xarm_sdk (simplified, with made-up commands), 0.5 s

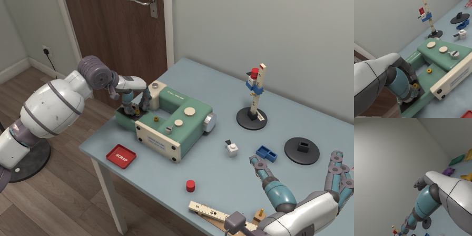R 711 -155 450, 87 47 -15, 49 -86 13, 119, tips 21 -14 152, 30 130 154, 6 130 155. L 903 439 110, 2 -2 -100, -97 22 -2, 25, tips 19 -33 153, 34 -79 155, 9 -79 155. Base. Camera 314 -180 931, 55 41 -72, 58 -82 -2
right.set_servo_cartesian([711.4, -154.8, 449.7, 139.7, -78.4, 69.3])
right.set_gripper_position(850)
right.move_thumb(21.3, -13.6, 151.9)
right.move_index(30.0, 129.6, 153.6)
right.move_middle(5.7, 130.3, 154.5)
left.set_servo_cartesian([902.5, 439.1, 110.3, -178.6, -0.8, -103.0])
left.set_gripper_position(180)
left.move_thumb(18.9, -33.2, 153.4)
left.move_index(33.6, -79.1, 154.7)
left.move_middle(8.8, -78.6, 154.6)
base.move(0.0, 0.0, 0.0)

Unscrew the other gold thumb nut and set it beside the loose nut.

right.set_servo_cartesian([710.2, -155.0, 450.3, 139.5, -78.4, 69.6])
left.set_servo_cartesian([892.1, 439.0, 111.0, -178.5, -0.6, -103.0])
left.set_gripper_position(157)
left.move_thumb(21.4, -36.6, 153.7)
left.move_index(33.5, -79.4, 154.7)
left.move_middle(8.8, -79.5, 154.6)
